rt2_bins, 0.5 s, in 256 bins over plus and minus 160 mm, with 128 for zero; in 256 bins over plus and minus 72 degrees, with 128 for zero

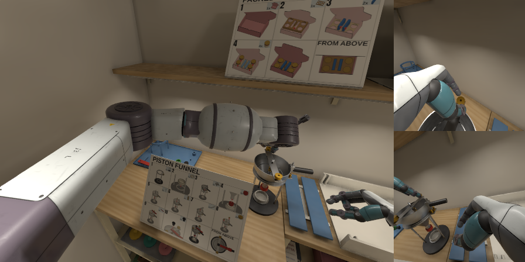R 517 -446 175, 27 71 -65, 93 -36 0, 10, tips 21 37 153, 23 80 154, 8 54 93. L 727 -254 270, 28 -44 -85, -82 -57 2, 14, tips 21 -34 153, 23 -83 155, 9 -54 92. Base. Camera 137 9 696, 85 9 -52, 10 -99 0

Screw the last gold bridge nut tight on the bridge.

0 128 128 128 128 128 128 233 128 128 128 128 128 128 128 128 128 127 128 128 128 128 137 225 128 128 128 128 128 128 128 128 128 128 128 128
